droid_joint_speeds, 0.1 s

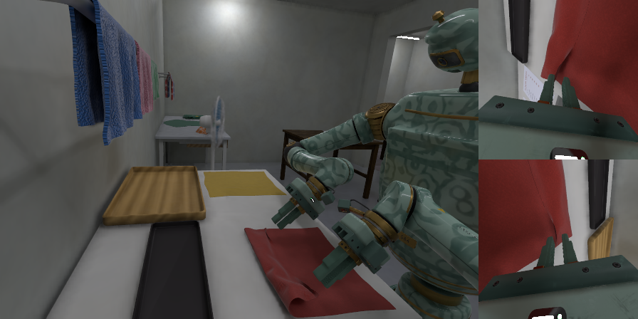R joints 65 35 -83 130 53 -119 35, 472 -109 45, 73 0 -69, 69 1 73, 16. L joints 61 35 -78 132 55 -122 34, 469 116 52, 72 1 -69, -69 0 -72, 16. Torso joints 297. Base. Camera 737 476 386, -23 -94 -26, -97 22 6

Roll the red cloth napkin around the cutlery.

[0.14, -0.06, 0.30, 0.19, 1.21, -0.60, 0.38, 0.85, 0.10, -0.10, 0.30, 0.15, 1.26, -0.73, 0.46, 0.85, -0.003, 0.000, 0.000, 0.00]
